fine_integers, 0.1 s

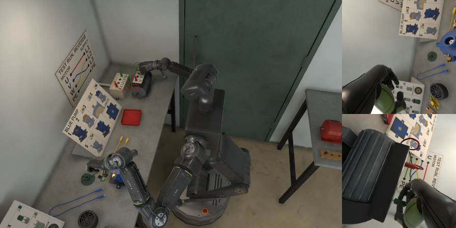R 538 -503 968, 71 -58 -41, 64 77 3, 1, tips 14 36 106, 19 59 108, 7 45 62, -10 43 56, -22 42 51. L 441 418 1171, 28 50 -82, -87 49 0, 8, tips 17 -30 106, 18 -64 108, 6 -43 75, -10 -40 66, -21 -39 60. Base. Camera -5 792 2220, 15 -59 -80, -98 -21 -3
53843,-50336,96771,7049,18854,-4185,76,1440,3635,10561,1871,5900,10776,656,4522,6229,-1020,4303,5572,-2200,4202,5116,44104,41811,117122,-13057,22265,4077,815,1707,-3043,10619,1758,-6383,10805,605,-4332,7463,-987,-4007,6608,-2106,-3878,5981,0,0,0

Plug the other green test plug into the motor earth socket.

53762,-50436,95530,7059,19004,-4227,0,2021,5399,9428,2228,3983,9458,658,4527,6218,-1032,4330,5531,-2134,4118,5188,44134,41750,117134,-13051,22269,4103,808,1701,-3059,10616,1750,-6355,10798,597,-4340,7462,-992,-4060,6594,-2168,-3899,5926,-2,-4,-2
